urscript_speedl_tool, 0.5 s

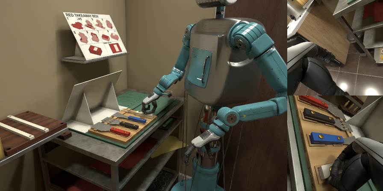R 33 522 1167, -1 100 -1, -98 -1 -18, 0, tips 18 41 105, 19 51 106, 7 44 66. L 238 548 759, 0 100 0, 96 0 26, 96, tips 15 12 123, 21 -106 124, 4 -106 125. Base. Camera 1432, 0 32 95, 100 0 0

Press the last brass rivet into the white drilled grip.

speedl(in_tool([-0.077, -0.019, -0.089, 0.00, 0.00, 0.00]), a=5) # right
rq_move(191) # right
set_thumb([-0.012, -0.081, 0.037]) # right
set_index([-0.014, 0.082, 0.034]) # right
set_middle([-0.002, 0.000, 0.009]) # right
speedl(in_tool([0.000, 0.000, 0.000, 0.00, 0.00, 0.00]), a=5) # left
rq_move(0) # left
set_thumb([0.000, 0.000, 0.000]) # left
set_index([0.000, 0.000, 0.000]) # left
set_middle([0.000, 0.000, 0.000]) # left
set_base([0.000, 0.000, 0.000])
